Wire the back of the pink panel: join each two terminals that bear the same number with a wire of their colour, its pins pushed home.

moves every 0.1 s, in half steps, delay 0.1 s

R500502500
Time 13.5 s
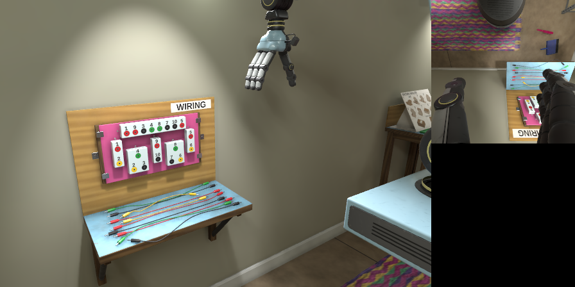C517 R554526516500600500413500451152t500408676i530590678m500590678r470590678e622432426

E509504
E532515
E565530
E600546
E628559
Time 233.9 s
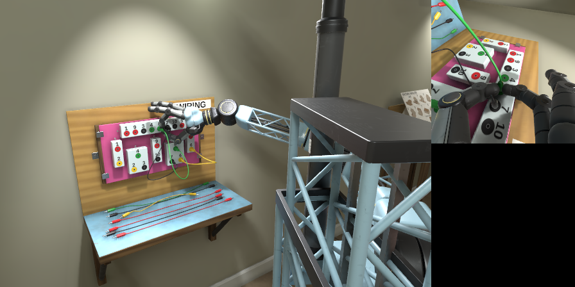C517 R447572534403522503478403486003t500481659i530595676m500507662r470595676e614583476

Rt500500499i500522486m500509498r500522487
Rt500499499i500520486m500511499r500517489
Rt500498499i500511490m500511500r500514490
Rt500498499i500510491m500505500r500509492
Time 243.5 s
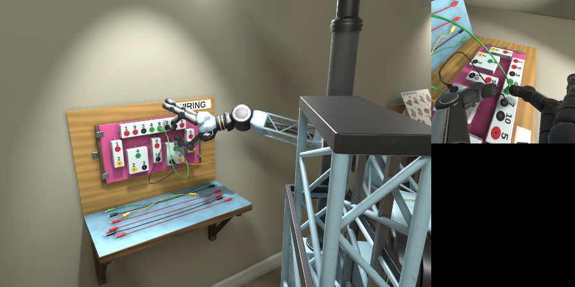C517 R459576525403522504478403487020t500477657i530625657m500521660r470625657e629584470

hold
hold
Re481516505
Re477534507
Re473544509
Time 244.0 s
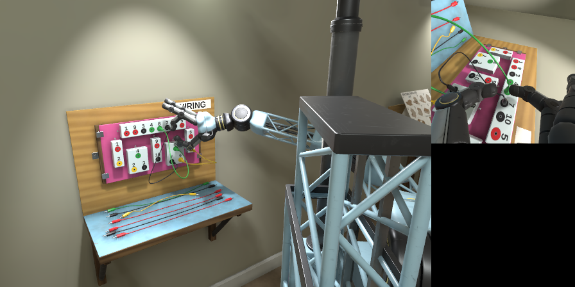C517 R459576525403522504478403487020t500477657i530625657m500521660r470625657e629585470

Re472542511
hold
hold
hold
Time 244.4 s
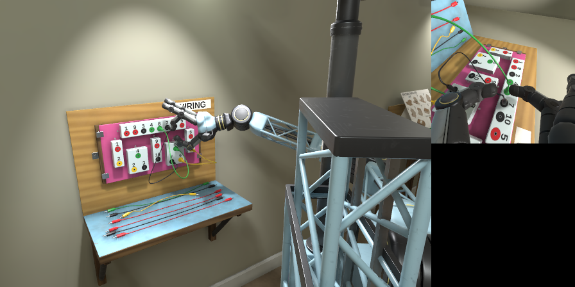C517 R459576525403522503478403487020t500477657i530625657m500521660r470625657e626594471

hold
R503500500
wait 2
R512498497501502498500t500498500m500502500
R522496494500502497500
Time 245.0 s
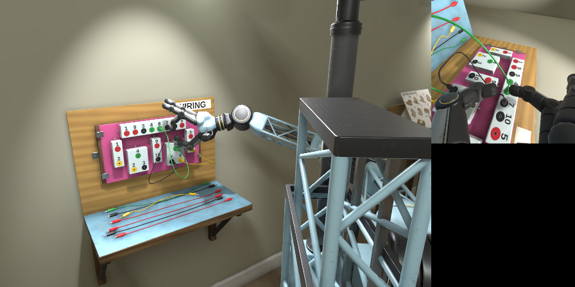C517 R459576525403522504478403487020t500477657i530625657m500521660r470625657e627594471

R540488490499506494500
R554488486500508490500
R577482478501512486500e537516488
R589488472499514482500
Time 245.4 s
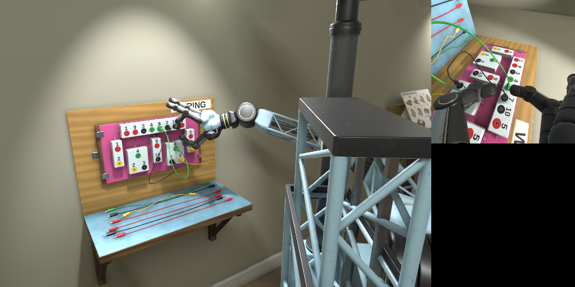C517 R466574524404526507473404488024t500475658i530625657m500523660r470625657e634586468

R599502475500520477500
R604502469502522474500e539532485
R592522465499522472500e526542489
R588544477497524470500e529510485
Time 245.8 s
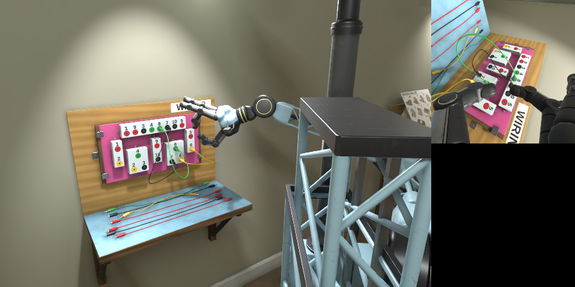C517 R484572518410539519459409490024t500475657i530625657m500523660r470625657e649585462

R586542470501526468500e547440471
R565558464501524468500e527448481
R558572474500524467500e500500500
R554578478499524469500e483528512
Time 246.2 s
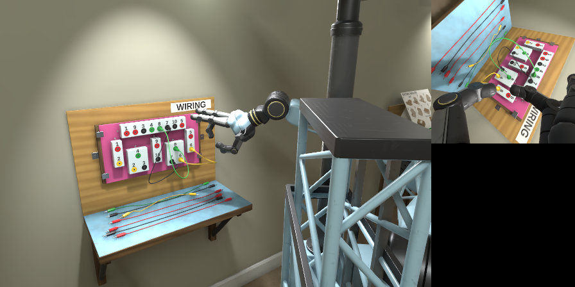C517 R500582512424556533440420500024t500475657i530625657m500523660r470625657e658584456

R547578475499524469500e479518514
R543586477499524469500e483482509
R541590479499524469500e481460508
R539590479501526468500e476454512
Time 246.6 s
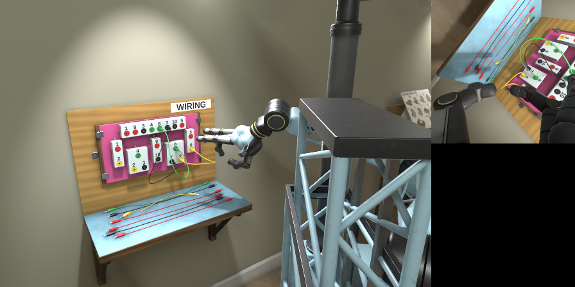C517 R511599508444570544426434511024t500475657i530625657m500523660r470625657e659588456

R535592484501526468500e463460519
R531592489499524469500e452458524
R526590495499524469500e440460530
R520586500499524469500e426444531
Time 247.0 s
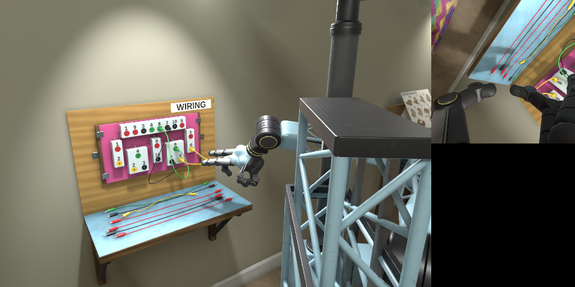C517 R518617505468579552417450525024t500475657i530625657m500523660r470625657e656581457

R509576512500524470500
R499562524500524470500
R485548539499524472500
R474532548501522473500e370484545
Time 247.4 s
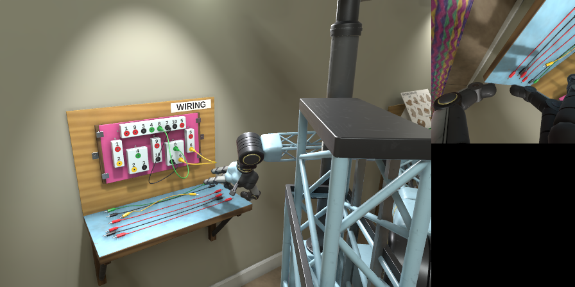C517 R521633508494583555414468539024t500475657i530625657m500523660r470625657e643572463

R470518550500518477500
R472510544501514483500
R477500533500510490500
R483500519500504493500
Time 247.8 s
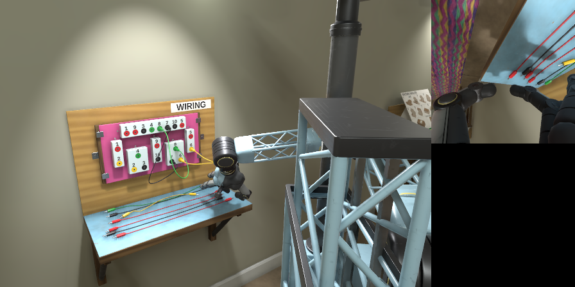C517 R517638518515582554416482551024t500475657i530625657m500523660r470625657e623569469

R492498511
R498500503
hold
hold
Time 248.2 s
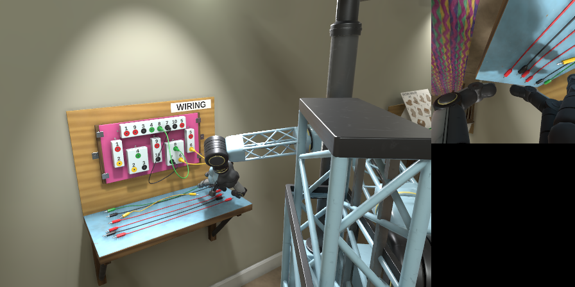C517 R514637521519582554416485553024t500475657i530625657m500523660r470625657e617568470

R494508505500506500500t500502500m500498500
R485514516500510500500i500499501m500497499e453516512
R470526530500518500500i500500501m500499500e429528517
R461534538500522500500t500502500i500499501m500497499r500499500e411532518
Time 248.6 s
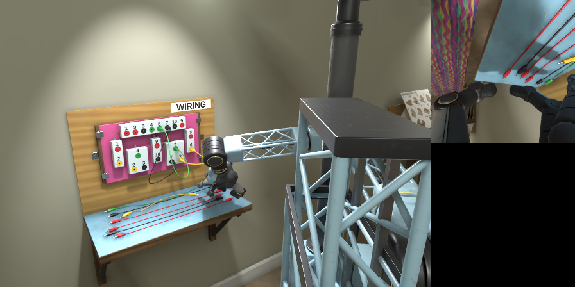C517 R513639522521582553418485556022t500476657i530625657m500522660r470625657e615569471

R453536542500522500500t500500501i500501500m500500501r500500499e402532516
R454532540502518501500r500501499e408532512
R469530531502512501500
R483530522
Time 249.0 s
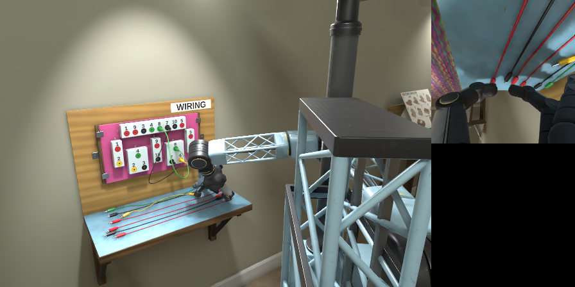C517 R504645530529582549427485567020t500477658i530626656m500521660r470624657e599575474

R502524514
R510522510502500501500
R511516506
R506508502
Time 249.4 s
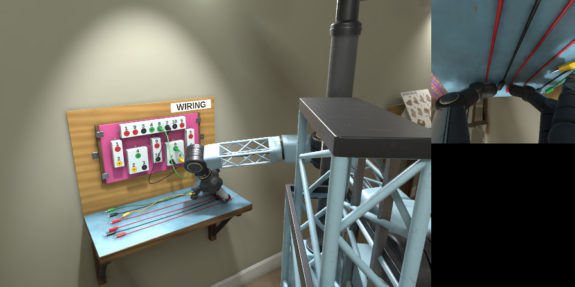C517 R503650534530582549429485569020t500477658i530624658m500521661r470625657e596578474

R504506501t500499500
Rm500500499
hold
hold
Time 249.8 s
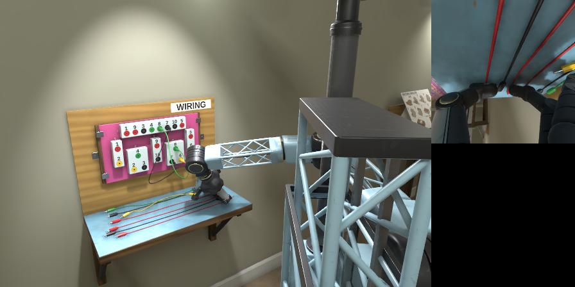C517 R504651534530582549429484569020t500478657i530624658m500521660r470625657e597578474

hold
hold
Rt500500501i500501499m500499500
Rt500504501m500496500
hold
